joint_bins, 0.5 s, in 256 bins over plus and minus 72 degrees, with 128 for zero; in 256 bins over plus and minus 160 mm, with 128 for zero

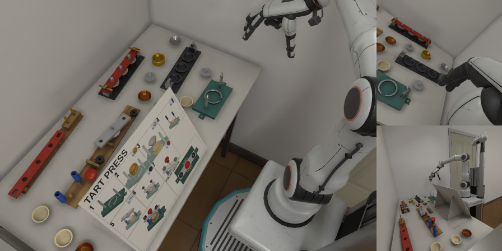R joints 64 -7 105 12 81 -96, 375 -346 272, 0 0 -100, 100 0 0, 136, tips 21 -16 175, 33 148 177, 9 149 178, -14 57 94, -30 55 85. Torso joints 455. Base. Camera 176 458 973, 29 -45 -84, -83 -56 2

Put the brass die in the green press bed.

128 128 128 128 128 128 255 128 128 128 128 128 128 128 128 128 128 128 128 128 128 128 128 147 121 128
